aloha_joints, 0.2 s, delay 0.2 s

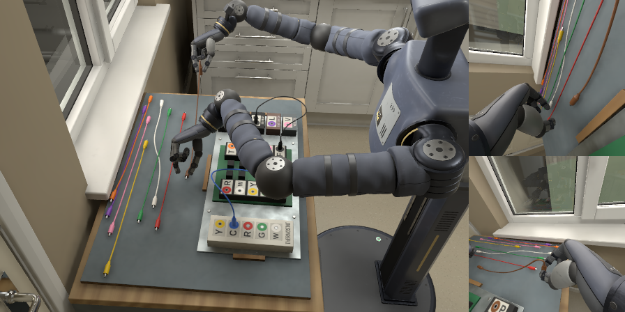R joints 51 53 -30 77 93 -64 21, 641 -320 148, 0 70 -71, 100 -1 0, 0, tips 15 38 124, 16 59 126, 7 45 63, -10 43 56, -22 42 51. L joints 82 6 -91 74 32 -100 48, 642 66 75, 4 64 -76, -100 6 0, 10, tips 15 -30 124, 15 -65 126, 6 -44 74, -10 -40 66, -21 -39 60. Torso joints 631. Base. Camera 445 889 977, 5 -70 -71, -100 -8 1
[1.429, 0.101, -1.580, 1.287, 0.551, -1.745, 0.838, 0.10, 0.015, -0.030, 0.124, 0.015, -0.065, 0.126, 0.006, -0.044, 0.074, -0.010, -0.040, 0.066, -0.021, -0.039, 0.060, 0.885, 0.929, -0.517, 1.345, 1.628, -1.115, 0.358, 0.00, 0.015, 0.038, 0.124, 0.016, 0.059, 0.126, 0.007, 0.045, 0.063, -0.010, 0.043, 0.056, -0.022, 0.042, 0.051, 0.631, 0.000, 0.000, 0.000]

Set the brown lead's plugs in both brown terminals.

[1.339, -0.148, -1.678, 0.984, 0.387, -1.761, 0.718, 0.10, 0.015, -0.030, 0.125, 0.015, -0.065, 0.126, 0.006, -0.044, 0.074, -0.010, -0.041, 0.065, -0.021, -0.039, 0.060, 0.884, 0.929, -0.517, 1.346, 1.628, -1.114, 0.359, 0.00, 0.017, 0.050, 0.120, 0.018, 0.046, 0.123, 0.007, 0.045, 0.064, -0.011, 0.043, 0.056, -0.022, 0.041, 0.052, 0.632, 0.000, 0.000, 0.000]
